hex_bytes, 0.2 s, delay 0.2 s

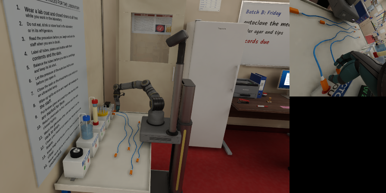R -235 732 1628, -19 97 14, 27 19 -94, 30, tips 13 18 105, 20 60 105, 5 61 106. Base. Camera 813, 2 34 94, 100 -5 0

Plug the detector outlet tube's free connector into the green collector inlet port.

76BAA377978B7B46929F7800800800800800800800800800800800800
